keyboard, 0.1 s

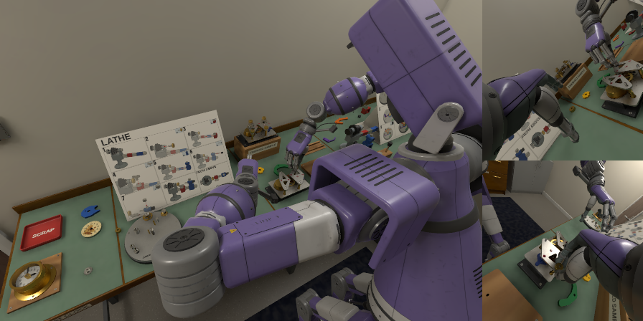R 219 637 681, -3 100 -7, -71 -7 -70, 12, tips 15 29 124, 25 58 126, 7 55 126, -10 40 66. L 32 593 571, -2 89 46, -10 45 -89, 96, tips 15 12 123, 24 -105 124, 6 -106 125, -10 -40 66. Base. Camera 713, 0 67 74, 100 0 0

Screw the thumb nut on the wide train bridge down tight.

R> x12 thumb 1 7 -1 index 0 -7 0 middle 0 2 -1
